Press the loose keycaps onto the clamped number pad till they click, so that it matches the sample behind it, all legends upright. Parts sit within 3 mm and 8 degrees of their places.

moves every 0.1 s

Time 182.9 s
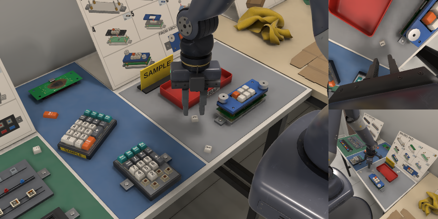C542 R519658426501599488600500507028e545524409

R507515514500492500500
R503510506501496500500
R501505502
R501502500
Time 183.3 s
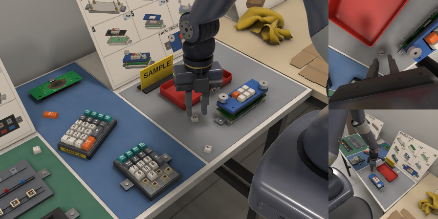C542 R520663430502599488599500515028e543527414

hold
hold
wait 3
R500504500500500500497
R500508500
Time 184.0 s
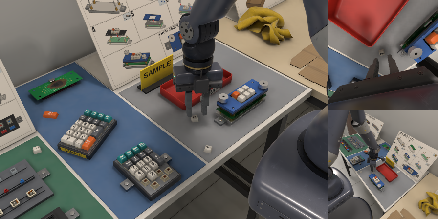C542 R520664430502599488599500515025e542528414

R500510500500500500497
R501510500
R501507500500500500497
R500503500
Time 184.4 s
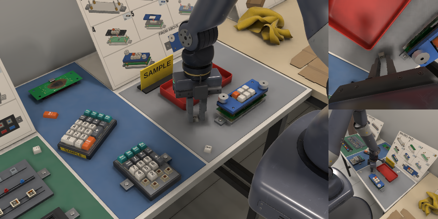C542 R520668430502599488599500515019e540531416

R500501500500500500497
hold
R501500500500500500497
hold
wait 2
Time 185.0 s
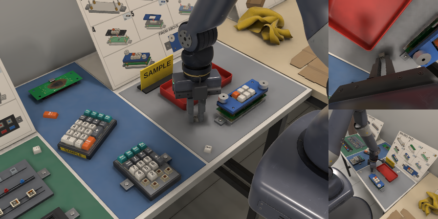C542 R520669430502599488599500515015e540531417

R501500499
hold
R501500499
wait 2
R501497500500500500496
R500493499
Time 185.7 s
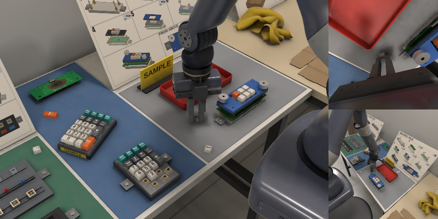C542 R520668429502599488599500515015e540531416

R499485496500501501500
R496477491500505501500
R490475479500513500500
R482479466500521500500
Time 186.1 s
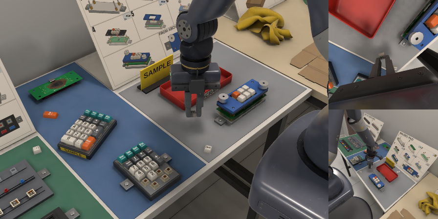C542 R517659423500599488600500501015e543525409

R475486453500528500500
R472494446499532500505
R470498443499534500500
R471499445500534500500
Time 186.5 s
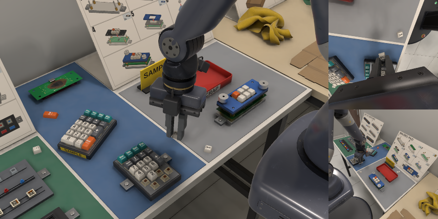C542 R504656399495599490589500455015e540521394

R474500450500531501500
R478500459499526501500
R484500470499519501500
R490501482499512501500
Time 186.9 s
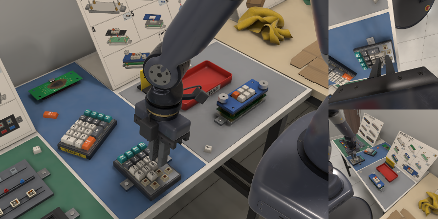C542 R496656383491599492569500428015e536522383

R496505492
R499507498500502500500
R500506500
hold
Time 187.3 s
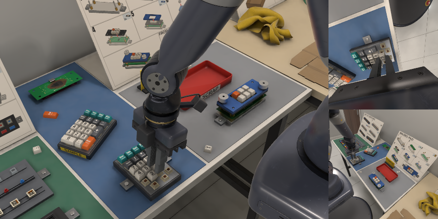C542 R495659382491599492566500425015e533523381

R501501500
hold
hold
R501500501
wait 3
R501502501
